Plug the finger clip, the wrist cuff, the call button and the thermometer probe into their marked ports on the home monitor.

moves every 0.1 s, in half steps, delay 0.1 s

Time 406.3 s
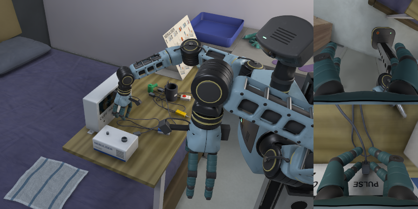C536 R466716535490599505457500410010t519487631i519513631m481515632r481485632e543639550 L527620366500600500506500600112t519566631i519434631m481434631r481566631e596589346

R480504511m500484494
Rr500516494
hold
R493500506m500483493
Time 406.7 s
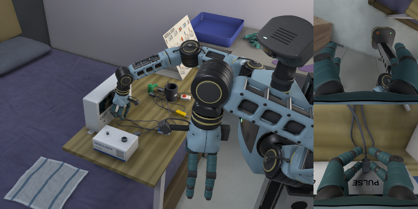C536 R464717536489599505457500410010t519487631i519513631m481515632r481485632e541640548 L527620366500600500506500600112t519566631i519434631m481434631r481566631e596589346

Rr500517493
R495500505
Rm500482493
Rr500518493
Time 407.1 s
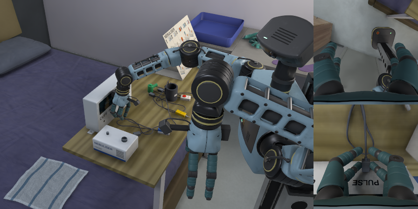C536 R464717536489599505457500410010t519487631i519513631m481515632r481485632e541640548 L527620366500600500506500600112t519566631i519434631m481434631r481566631e596589346

Rm500481492
Rr500519492
R497500505t500493499i500507500m500488493r500512493
R504498501t500492500i500508500m500490494r500510494
R512496497m500491494r500509494
R514496497m500492495r500508495
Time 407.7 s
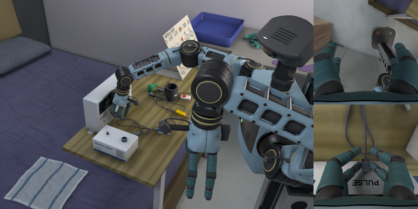C536 R464717536489599505457500410022t519481631i519518631m481515630r481485630e542639549 L527620366500600500506500600112t519566631i519434631m481434631r481566631e596589346

Rm500493496r500507496
Rm500494497r500506497
Rm500495497r500505498
Rm500495498r500504498
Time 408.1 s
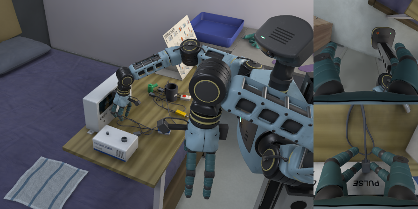C536 R465717536489599505457500410026t519479631i519521631m481516629r481484629e543639550 L526620366500600500506500600112t519566631i519434631m481434631r481566631e597589346

Rm500496499r500503499
Rm500497499r500502499
Rm500498500r500501500
Rm500499500
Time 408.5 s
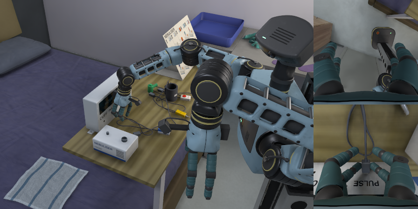C536 R466717536489599505457500410026t519479631i519521631m481516629r481484629e543639550 L527620366500600500506500600112t519566631i519434631m481434631r481566631e597589346

Rm500500501r500500501
Rm500501501r500499501
R504498499m500501501r500499501
R509500496m500502501r500498501
